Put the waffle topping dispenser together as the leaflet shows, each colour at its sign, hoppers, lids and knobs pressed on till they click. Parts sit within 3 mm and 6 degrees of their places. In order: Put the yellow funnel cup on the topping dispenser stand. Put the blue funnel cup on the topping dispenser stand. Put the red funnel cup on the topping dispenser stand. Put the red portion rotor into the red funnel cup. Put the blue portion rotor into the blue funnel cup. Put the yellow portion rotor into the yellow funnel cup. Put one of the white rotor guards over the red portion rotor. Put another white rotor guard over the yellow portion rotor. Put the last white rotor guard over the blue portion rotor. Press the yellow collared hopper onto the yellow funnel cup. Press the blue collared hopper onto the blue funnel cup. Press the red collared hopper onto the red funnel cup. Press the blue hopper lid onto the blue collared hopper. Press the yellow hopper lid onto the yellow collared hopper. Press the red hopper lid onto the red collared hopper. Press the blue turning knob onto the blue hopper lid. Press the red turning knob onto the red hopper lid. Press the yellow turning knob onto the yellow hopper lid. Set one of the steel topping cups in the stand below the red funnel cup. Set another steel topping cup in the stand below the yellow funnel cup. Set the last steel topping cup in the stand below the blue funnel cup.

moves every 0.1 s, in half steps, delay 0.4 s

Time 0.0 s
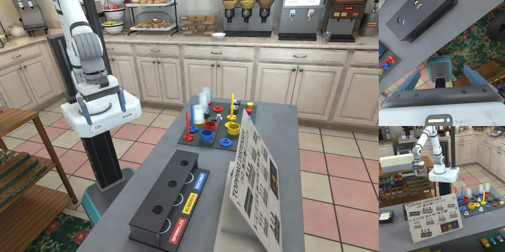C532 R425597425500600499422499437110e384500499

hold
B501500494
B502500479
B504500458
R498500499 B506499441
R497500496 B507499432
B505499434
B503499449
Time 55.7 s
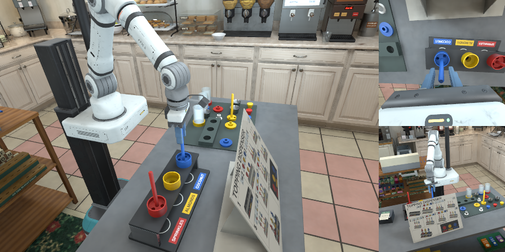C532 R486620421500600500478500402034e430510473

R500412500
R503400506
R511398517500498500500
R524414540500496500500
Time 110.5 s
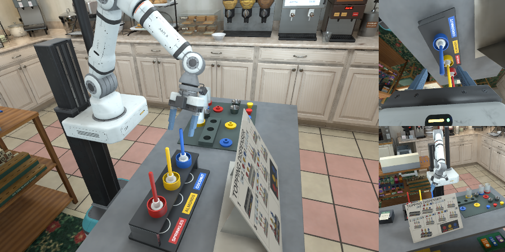C532 R486610420475588461583500445074e434508483

R518530603510514490500
R518530603510514490500
R518530603510514490500
R518530603510514490500
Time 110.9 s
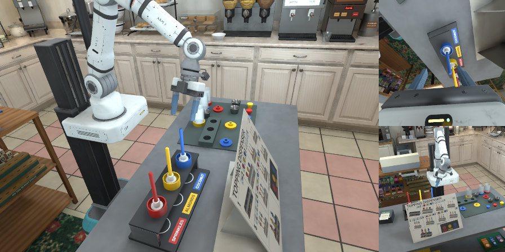C532 R488605435476591467579498439074e430505489

R519530601511516488500
R518530603511516488500
R519530603510514490500
R519530603512514491500
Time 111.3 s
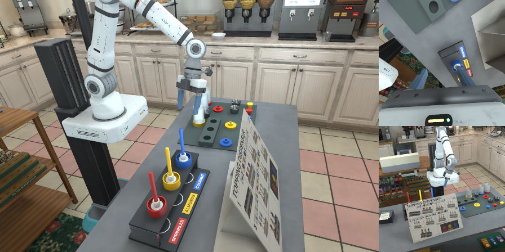C532 R492612457481595475572497431074e430505495

R520530602512514491500
R519530601510514490500
R519530601511516488500
R520530602511516488500
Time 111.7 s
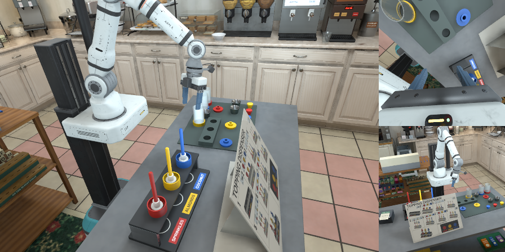C532 R496618479486598484564496424074e432505500

R520532597510514490500
R519538592509512491500
R512542570506510492500
R507544538506506494500
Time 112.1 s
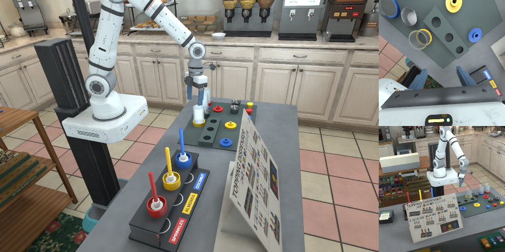C532 R500625501493599492556498417074e435506506

R504534514
hold
hold
hold
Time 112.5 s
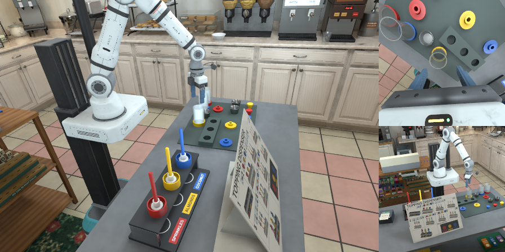C532 R504632520499600499548499412074e440508512

R500500500
hold
hold
hold
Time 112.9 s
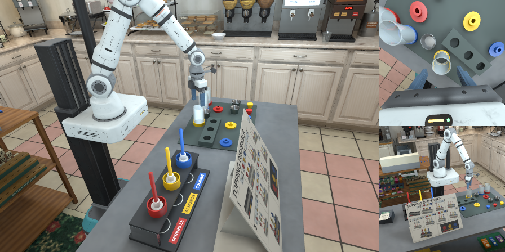C532 R504637522500600500547500412074e442510513

R498514499
R498530499
R500544500
R500548500
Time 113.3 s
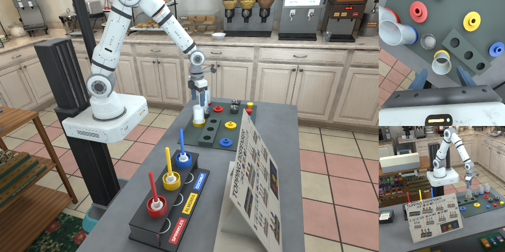C532 R504637522500600500547500412074e442510513

R497544501
R497532501
R500516500
R500504500
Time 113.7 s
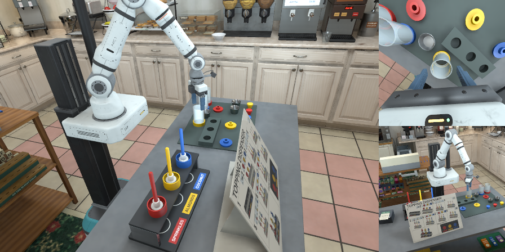C532 R504644522500600500547500412074e446512513

R500500500
hold
hold
R500500500500500500474
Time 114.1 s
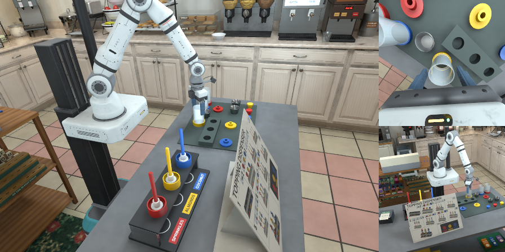C532 R504650522500600500547500412074e451515514

hold
hold
hold
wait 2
R500486500
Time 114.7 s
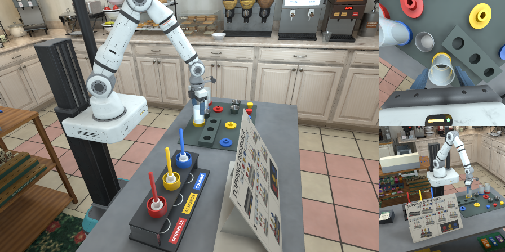C532 R504650522500600500547500412063e451515514

R500464500
R499436497
R497412489500502500500
R494402477500504500500
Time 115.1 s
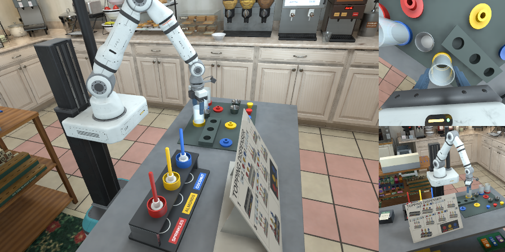C532 R504650522500600500547500412056e451515514

R491404461500506500500
R489412444499510502500
R486424429499512502500
R482436415500514500500
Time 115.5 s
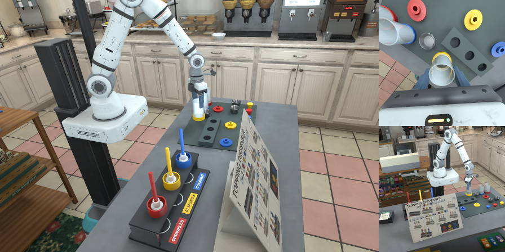C532 R504637521500600500546500411056e442510512

R479448407500514500500
R479456405500516500500
R481460404499516502500
R480460403497516501500
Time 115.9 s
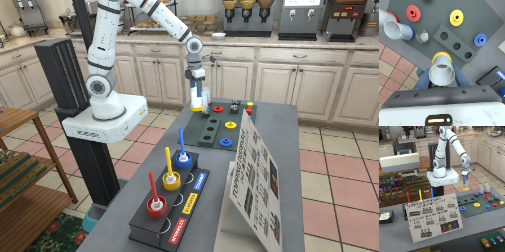C532 R501618509500600500540500409056e428503507

R480460403498516499500
R480458403500516500500
R480458401499516502500
R480460401497516501500
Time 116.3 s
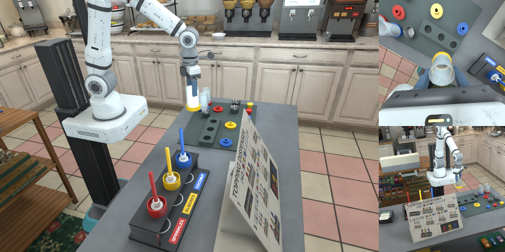C532 R497608489500600501530501405056e419501502

R480460403498516499500
R478458402500516500500
R480458401499516502500
R480460401499516502500
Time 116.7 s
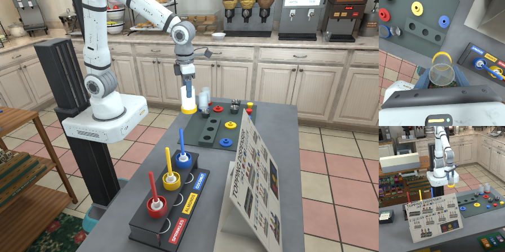C532 R492599468500600501518501402056e415500498

R480460403498516499500
R480458403498514499500
R480458403500516500500
R480460401499516502500
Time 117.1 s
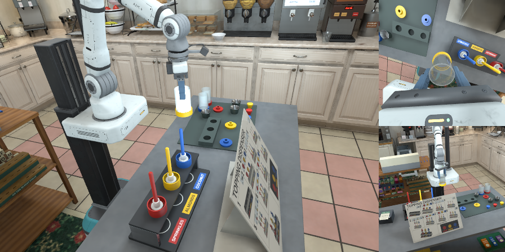C532 R488590447500600501506501400056e414500494

R480460401499516502500
R478464402498516499500
R477474399498516499500
R479504407500514500500
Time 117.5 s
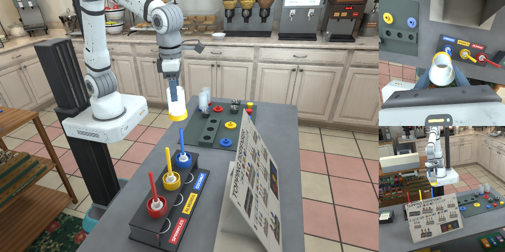C532 R483581427500600501494501400056e416502486

R485546426499512502500
R490578451499508502500
R495592479498504499500
R497594496
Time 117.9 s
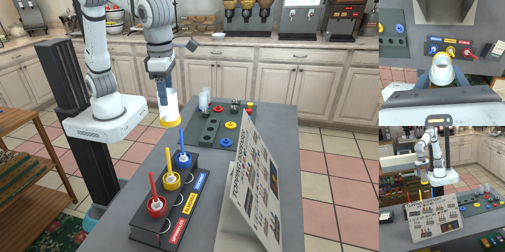C532 R478574405500600500482500402056e419505476

R499590502
R499586502
R499582502
R499568502
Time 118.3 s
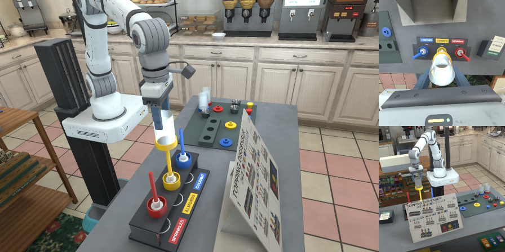C532 R476588394500600501476501403056e423510467

R499546502
R500528500
R500516500
R500508500
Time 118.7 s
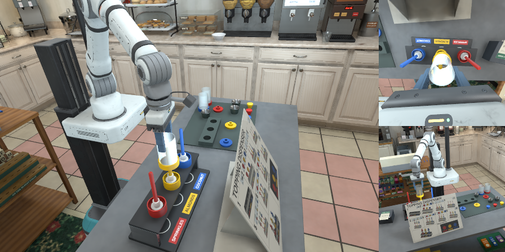C532 R476607394500600500476500403056e425513463

R499502502
R499500502
hold
hold
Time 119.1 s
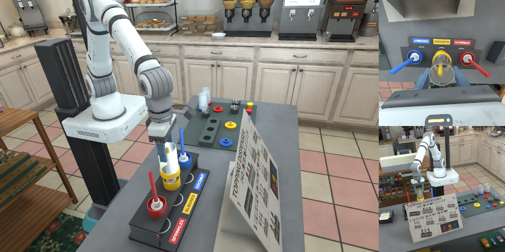C532 R476614394500600500476500403056e427515461

hold
R504506502502500505500
R509514505502500510500
R512522504502500513500
R510524498503500511500
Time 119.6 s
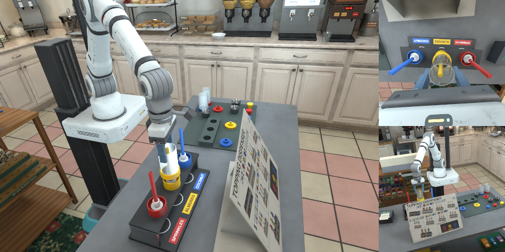C532 R476615394500600500477500403056e427515461

R505520498
R503514499
R499506502
R497504501
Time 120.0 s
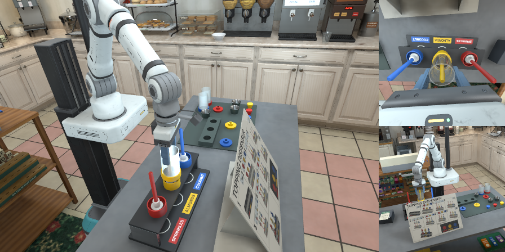C532 R478618395493600501476500403056e430517459

hold
R496502500
R495500502
R494500503
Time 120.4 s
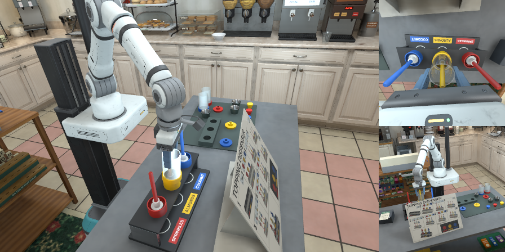C532 R478621394492600502476500403056e432519457

R494500503499500497500
R492502502498500495500
R493502501499500493500
R493504501499502493500
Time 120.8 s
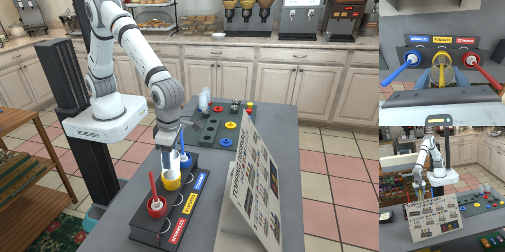C532 R478621394492600502476500403056e432519457

R496504500498500495500
R497504501499500497500
hold
R500500500500500500500
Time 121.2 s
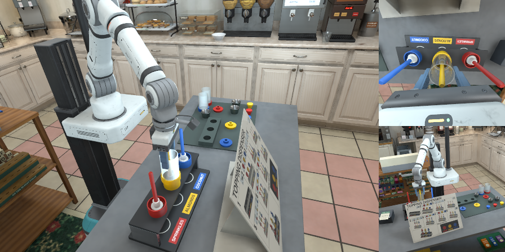C532 R477622395498600501476500403056e430517458

hold
hold
R500506500
R500510500
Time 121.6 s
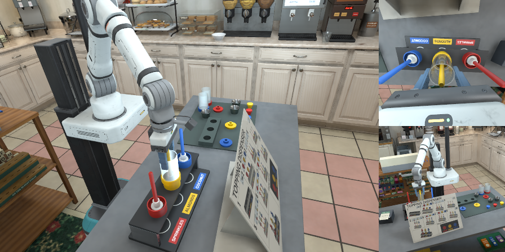C532 R476623395500600500476500403056e429517458

R499508502
hold
hold
hold
hold
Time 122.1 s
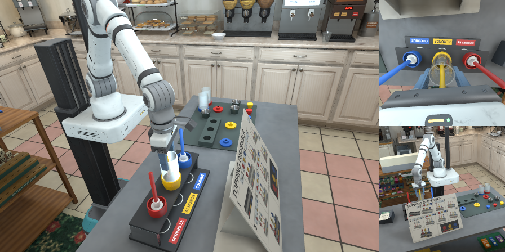C532 R476624395500600500476500403056e429517458

R500510500
R500518500
R499526502
R499532502
R500536500
R500536500
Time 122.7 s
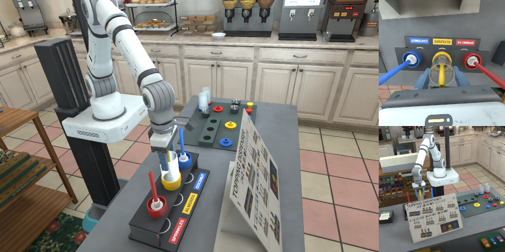C532 R476624395500600500476500403056e429517458

R497536501
hold
R497526501
R497518501
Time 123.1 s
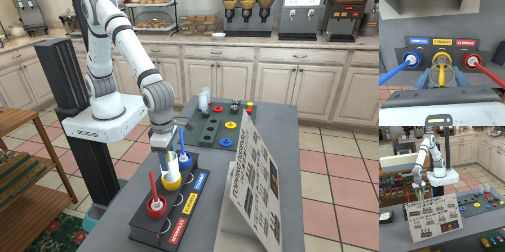C532 R476624395500600500476500403056e430517458

R497510501
R497502501
hold
hold
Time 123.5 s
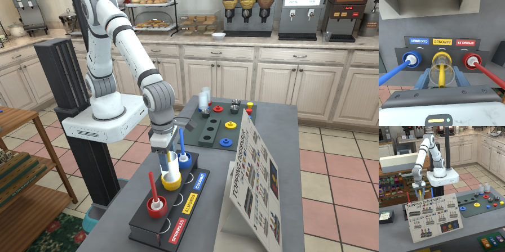C532 R476624395500600500476500403056e430517458

hold
R499502502500500500518
hold
hold
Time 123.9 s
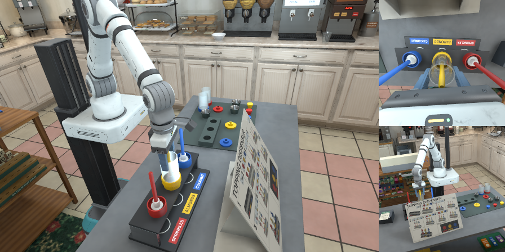C532 R476624395500600500476500403056e429517458

hold
hold
R498500499
R500486500
R500464500
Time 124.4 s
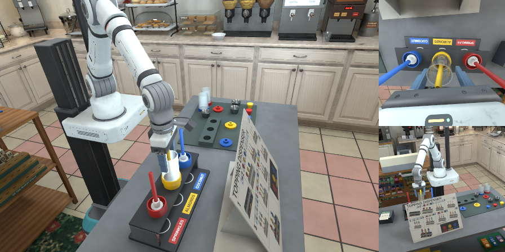C532 R476624395501600500476500403072e429517458

R500434500
R501410498
R503402511
R506406531502496501500
